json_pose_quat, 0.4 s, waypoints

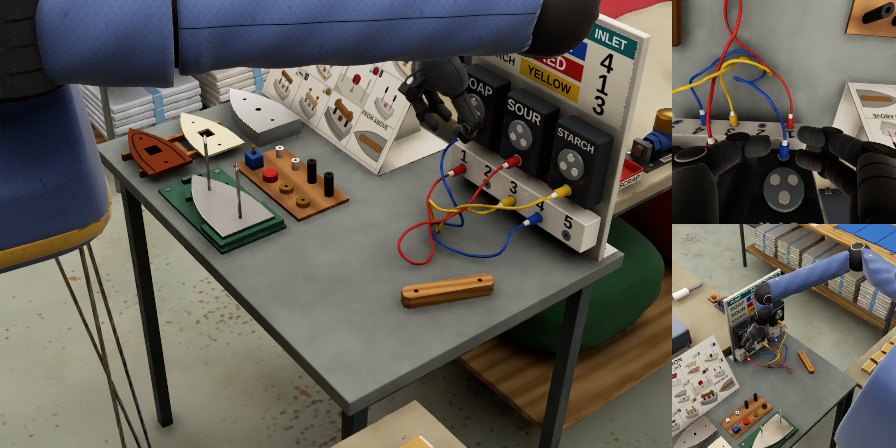R 821 71 985, 28 7 -96, -14 99 3, 28, tips 0 -26 159, 15 24 160, -15 25 160. Camera -26 -1113 1827, 38 72 -59, 89 -46 0
{"arm": {"position": [0.821, 0.071, 0.985], "rotation": [0.144, -0.070, 0.987, 0.025], "gripper": 0.028, "thumb": [0.000, -0.026, 0.159], "index": [0.015, 0.024, 0.160], "middle": [-0.015, 0.025, 0.160]}}

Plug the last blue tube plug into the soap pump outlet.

{"arm": {"position": [0.745, 0.047, 1.016], "rotation": [0.184, -0.071, 0.979, 0.056], "index": [0.015, 0.025, 0.160]}}
